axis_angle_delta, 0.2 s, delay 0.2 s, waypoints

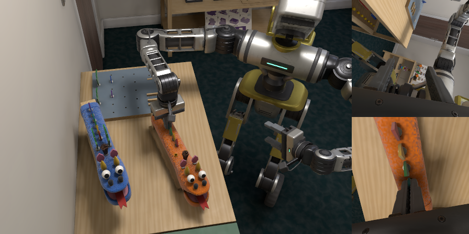R 409 -289 144, 0 0 -100, 76 -65 0, 3. L 329 57 203, -44 -84 -31, -15 -27 95, 56. Base. Camera 1109 83 1107, -59 -28 -76, -44 90 1

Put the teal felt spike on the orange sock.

right position: 0.0 -0.1 -2.0; rotation: 0.57 0.82 0.01 0.5; gripper: 0.0
left position: 0.0 -0.1 0.0; rotation: 0.90 -0.24 -0.36 0.4
base: 0.0 0.0 0.0
